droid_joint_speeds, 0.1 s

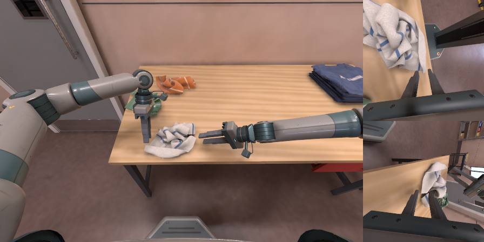R joints 83 54 -124 120 30 -5 -54, 514 -107 847, 26 78 -57, 18 54 82, 34. L joints 73 32 -84 96 99 -101 -26, 500 153 876, -45 2 -89, -89 3 45, 30. Torso joints 718. Base. Head 0 50. Camera 132 -2 1438, 64 0 -77, 0 -100 0

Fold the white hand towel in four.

[0.53, -0.42, -0.40, 0.06, 0.33, -0.31, 0.14, 0.73, -0.04, 0.01, -0.01, 0.03, -0.03, 0.03, 0.01, 0.76, 0.000, 0.000, 0.000, 0.00, 0.00, 0.00]
